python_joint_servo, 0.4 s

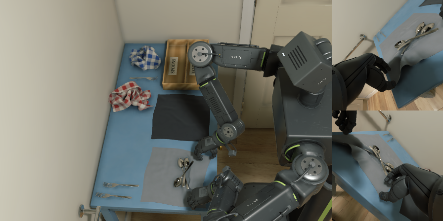R joints 94 14 -135 132 -152 79 -46, 355 -40 809, 0 0 -100, 100 8 0, 30, tips 13 18 104, 17 60 105, 4 60 105, -11 61 102, -23 63 92. L joints 92 42 -136 137 17 -74 119, 373 147 811, 0 0 -100, -100 1 0, 29, tips 13 -19 104, 18 -60 105, 3 -61 105, -10 -61 102, -23 -62 92. Torso joints 702. Base. Camera 350 739 2154, 11 -60 -79, -99 -8 -8
right.servo_j([1.636, 0.248, -2.354, 2.304, -2.649, 1.382, -0.808])
right.gripper.move(0.030)
right.move_thumb(0.013, 0.018, 0.104)
right.move_index(0.017, 0.060, 0.105)
right.move_middle(0.004, 0.060, 0.105)
right.move_ring(-0.011, 0.061, 0.102)
right.move_little(-0.023, 0.063, 0.092)
left.servo_j([1.599, 0.738, -2.378, 2.394, 0.295, -1.299, 2.071])
left.gripper.move(0.029)
left.move_thumb(0.013, -0.019, 0.104)
left.move_index(0.018, -0.060, 0.105)
left.move_middle(0.003, -0.061, 0.105)
left.move_ring(-0.010, -0.061, 0.102)
left.move_little(-0.023, -0.062, 0.092)
torso.move(0.702)
base.move(0.000, 0.000, 0.000)

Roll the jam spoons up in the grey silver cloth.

right.servo_j([1.594, 0.227, -2.381, 2.261, -2.685, 1.372, -0.792])
right.gripper.move(0.025)
right.move_thumb(0.013, 0.019, 0.104)
right.move_index(0.018, 0.059, 0.105)
right.move_middle(0.003, 0.060, 0.105)
right.move_little(-0.023, 0.061, 0.092)
left.servo_j([1.496, 0.756, -2.335, 2.346, 0.237, -1.298, 2.041])
left.gripper.move(0.025)
left.move_thumb(0.013, -0.023, 0.104)
left.move_index(0.018, -0.058, 0.105)
left.move_middle(0.003, -0.059, 0.105)
left.move_ring(-0.010, -0.060, 0.102)
